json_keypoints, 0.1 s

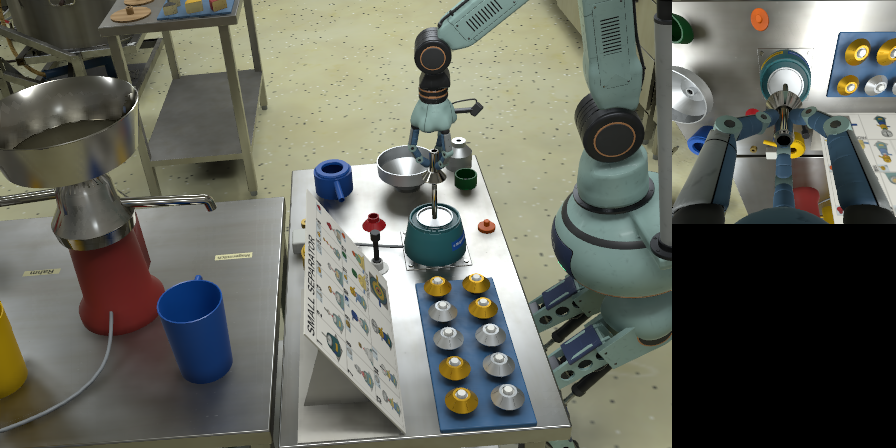R 315 -36 238, 0 0 -100, 50 86 0, 14, tips 0 -15 146, 13 7 146, -13 7 146. Base. Camera 488 1333 1063, 3 -82 -58, -100 2 -9
{"arm": {"points": [315.4, -35.7, 358.4, 306.5, -51.1, 238.5, 323.8, -21.2, 238.3], "thumb": [0.0, -15.1, 145.9], "index": [13.4, 7.3, 146.0], "middle": [-13.5, 7.2, 145.9]}, "base": [0.0, 0.0, 0.000]}

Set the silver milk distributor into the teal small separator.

{"arm": {"points": [316.8, -33.9, 356.4, 311.5, -43.1, 236.5, 321.6, -25.7, 236.4], "thumb": [0.0, -1.9, 139.4], "index": [-5.8, -3.2, 134.6], "middle": [6.5, -2.9, 133.8]}}
